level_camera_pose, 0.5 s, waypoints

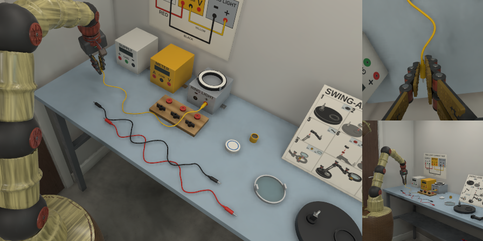R -279 771 978, 1 97 23, -77 15 -62, 10. Base. Camera 843, 7 74 67, 100 -9 0
R430693495501597523423515438010 B500500500

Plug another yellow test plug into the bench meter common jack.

R447681488513581557408531477000
